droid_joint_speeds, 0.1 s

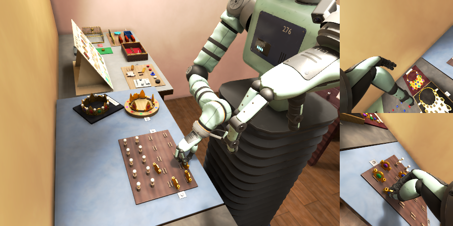R joints 31 7 -67 98 30 -109 108, 349 61 39, 0 0 -100, 100 5 0, 0, tips 12 31 105, 20 43 106, 5 46 105. L joints 85 104 -60 115 119 -85 60, 420 373 462, 0 0 -100, -100 0 0, 81, tips 13 10 103, 18 -89 104, 3 -90 105. Torso joints 387. Base. Camera 615 533 651, -31 -73 -61, -94 34 6

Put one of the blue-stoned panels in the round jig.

[0.00, 0.01, 0.02, 0.03, 0.02, -0.03, -0.01, 1.00, 0.000, 0.000, 0.000, 0.000, 0.000, 0.000, 0.000, 0.000, 0.000, 0.00, 0.00, 0.00, 0.00, 0.00, 0.00, 0.00, 0.00, 0.000, 0.000, 0.000, 0.000, 0.000, 0.000, 0.000, 0.000, 0.000, 0.000, 0.000, 0.000, 0.00]
